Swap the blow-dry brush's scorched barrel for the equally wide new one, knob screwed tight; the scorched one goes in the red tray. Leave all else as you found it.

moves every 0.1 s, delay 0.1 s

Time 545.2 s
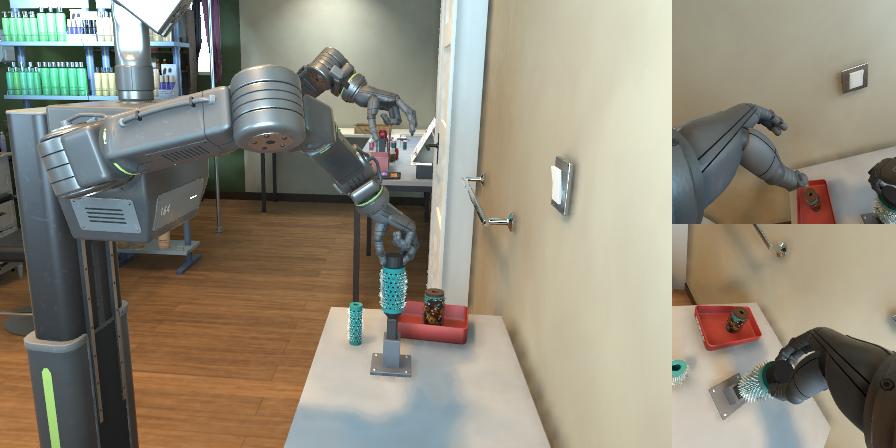C515 R535588513499600499595502531026t511519604i521556605m505559605r492534548l482534543e484515444 L537533553527588461404525489064t513499604i519422605m506422605r492466555l482467550e469524632

R499499500499530499500t500499500i500500499m499500500r500499500l500500501
R498499499500495500500i500501500m500501500r500499500l500499501e499497499
R498499498500464500500t500498500i500502500m500501500e495496475
R498499498500443500500t500498500i500503500m500502500
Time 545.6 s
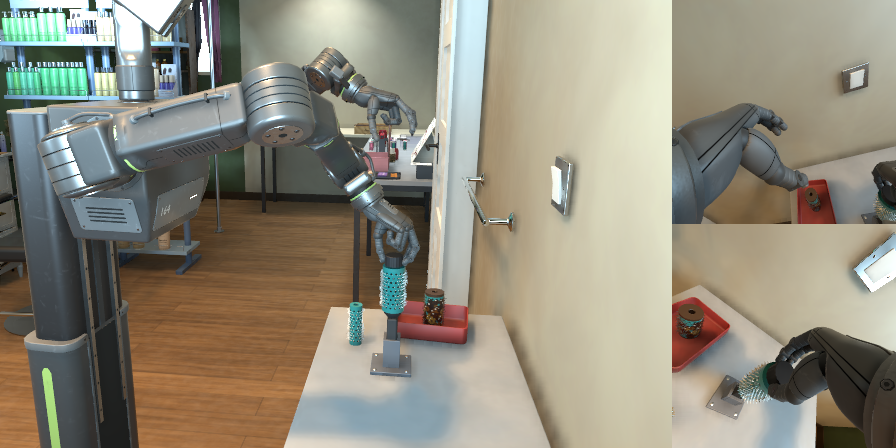C515 R535588514500600500598500479029t511518604i520557605m505560605r492534548l481534544e485514453 L537533554527588461404525489064t513499604i519422605m506422605r492466555l482467550e469524632

R497499498500433500500t499497500i500503500m500503500e494516454
R497499499500432500500
R499499499501435500500t500499500m500501500r500500501
R500498499501438499500i500501500r500500503l501500501
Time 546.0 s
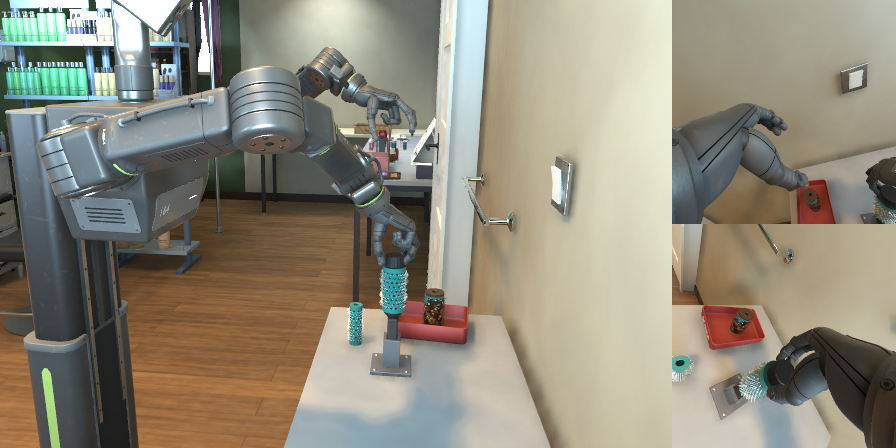C515 R534588513499600499589502546034t511515604i520561605m505563605r492534548l481534544e483516440 L537532553527588462404525489064t513499604i519422605m506422605r492466555l482467550e469524632

R501498499502440499500t501501500i500501500l501499502
R500498499502440500500i500502500r500499503l501499504e506552500
R499499498502437501500r500501503
R498499499502435501500t501503500i499499501m500497500r500500505l500500504e510537533
